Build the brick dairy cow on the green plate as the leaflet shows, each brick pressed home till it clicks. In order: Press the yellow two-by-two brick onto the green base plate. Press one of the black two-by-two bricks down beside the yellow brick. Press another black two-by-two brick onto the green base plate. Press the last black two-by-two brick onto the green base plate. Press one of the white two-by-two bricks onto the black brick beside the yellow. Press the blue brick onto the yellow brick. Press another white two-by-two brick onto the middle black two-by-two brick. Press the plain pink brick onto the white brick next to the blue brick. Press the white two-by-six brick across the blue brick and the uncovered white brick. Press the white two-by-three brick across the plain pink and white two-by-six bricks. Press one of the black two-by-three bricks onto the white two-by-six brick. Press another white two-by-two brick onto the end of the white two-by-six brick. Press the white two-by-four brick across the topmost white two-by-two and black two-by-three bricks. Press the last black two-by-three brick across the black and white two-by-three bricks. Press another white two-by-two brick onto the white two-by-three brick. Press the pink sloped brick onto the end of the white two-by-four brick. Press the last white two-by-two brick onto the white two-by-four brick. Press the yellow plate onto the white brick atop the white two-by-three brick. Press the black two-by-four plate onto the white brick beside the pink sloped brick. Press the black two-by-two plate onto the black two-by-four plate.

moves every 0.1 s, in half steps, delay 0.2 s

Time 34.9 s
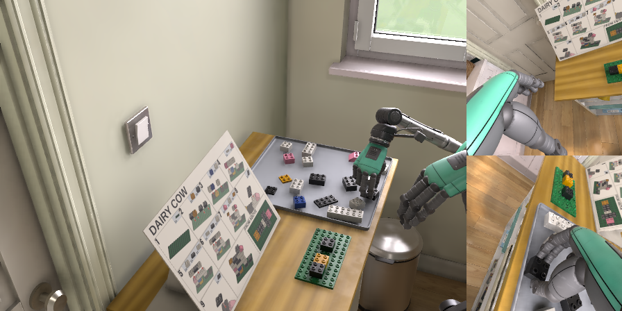C533 R591720537500600500440500420030t515522625i524567626m506567626r490540566l479539560e677708553 L581640417500600500600500502096t515512623i521394624m504394625r487393622l472396602e611629340

R472454498500510500500t501510498i499497498m500498498r500500498l500501498
R449456496500522500500t501515497i499497498m500497498r500500497l501500497
R438466494500532500500i499495499m500495498r500500497l501500497
R438480492500538500500i499494499m499494498r500500497
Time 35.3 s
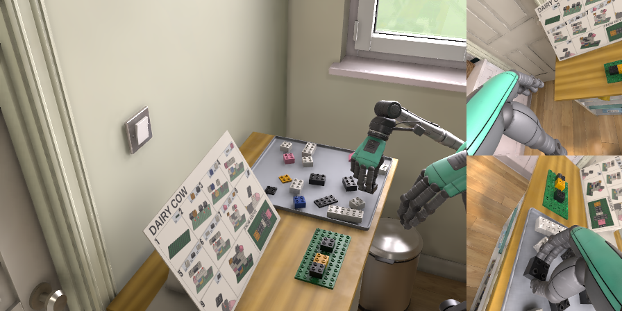C533 R587713537500600500436500423028t515523624i524565625m506566625r490540565l479539558e674706556 L581640417500600500600500502096t515512623i521394624m504394625r487393622l472396602e611630340

R443490489500540500500t501511498i499493499r500500497l500500497
R446494485500540502500r500500497
R447496480500540502500
R449498474501542502500r500500497l500501498
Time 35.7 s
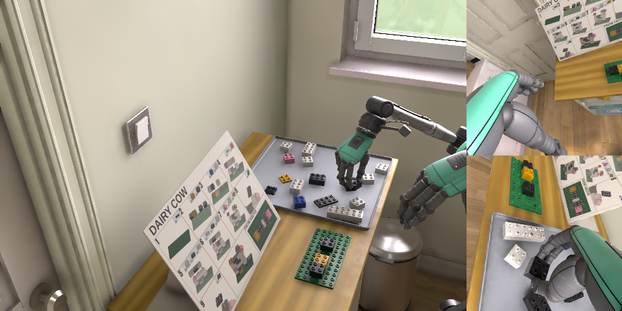C533 R575710535501600500419501442027t515523624i524565626m506565625r490540561l479539555e666700562 L581640417500600500600500502096t515512623i521394624m504394625r487393622l472396602e611630340

R450500468502542500500
R453502464500540500500
R460500460500540502500m500495498r499501499l500501499
R465500455500540502500
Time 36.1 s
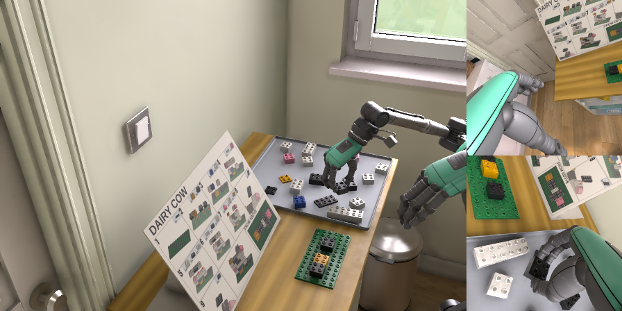C533 R565709529501600501406502467027t515523624i524565626m506565625r491540558l479540553e660693565 L581640417500600500600500502096t515512623i521394624m504394625r487393622l472396602e611630340

R471500450500540502500
R476502445500540502500r500501499l500501499
R483502443500540502500
R487502442500540500500
